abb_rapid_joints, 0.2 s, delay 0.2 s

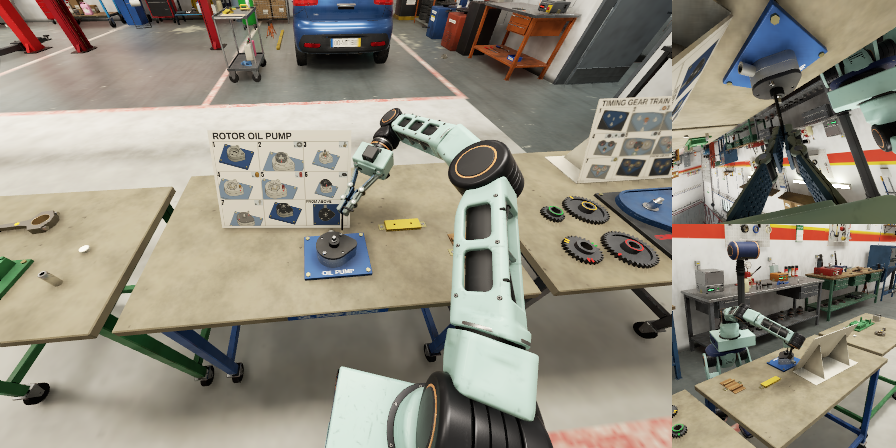R joints 9 68 49 53 5 114 -123, 450 221 161, -83 35 -44, -38 -92 0, 5. Torso joints 317. Base. Head 12 48. Camera -3 151 602, 66 14 -74, 21 -98 0
MoveAbsJ [8.7,68.3,49.1,53.2,4.9,114.1,-122.9], vmax, fine, tool0;
g_MoveTo 4.7;
Set_torso [317.2];
Set_base [0.0,0.0,0.0];
Set_head [11.9,48.0];

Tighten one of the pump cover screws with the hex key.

MoveAbsJ [8.5,69.2,48.7,53.9,4.1,112.9,-123.9], vmax, fine, tool0;
g_MoveTo 0.0;
Set_base [0.1,0.0,0.0];
Set_head [11.8,47.9];
